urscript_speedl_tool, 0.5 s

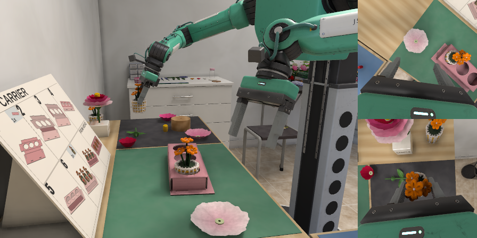R -165 224 1120, -42 90 -13, -28 0 96, 56. L 149 186 542, -33 91 -25, -60 0 80, 86. Base. Camera 346, 0 27 96, 100 0 0

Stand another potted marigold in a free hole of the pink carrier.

speedl(in_tool([-0.027, -0.269, -0.014, 0.20, 0.00, -0.41]), a=5) # right
rq_move(137) # right
speedl(in_tool([0.000, 0.000, 0.000, 0.00, 0.00, 0.00]), a=5) # left
rq_move(56) # left
set_base([0.000, 0.000, 0.000])
